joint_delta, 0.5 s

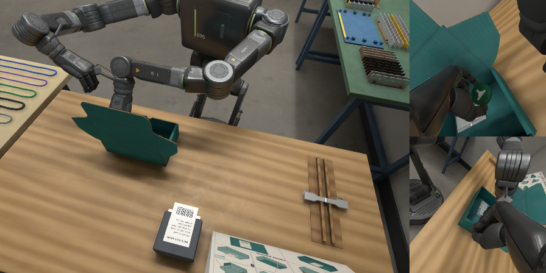R joints 74 51 -51 78 110 -102 -70, 468 -290 197, 0 0 -100, -20 98 0, 0, tips 13 41 124, 22 49 125, 4 50 125, -12 51 122, -28 53 109. L joints 83 -11 -87 67 44 -89 88, 527 -145 101, 0 0 -100, -98 -19 0, 26, tips 15 -21 124, 15 -80 125, 6 -45 63, -10 -43 56, -22 -42 51. Torso joints 320. Base. Camera 853 316 762, -54 -21 -82, -43 90 5

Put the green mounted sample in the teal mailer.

R499500500500500501500500t500504499i501502500m500500500r500500500l500500500 L437494449467459561528485t501487498i501514498m500500500r500500500l501501501 B500500500
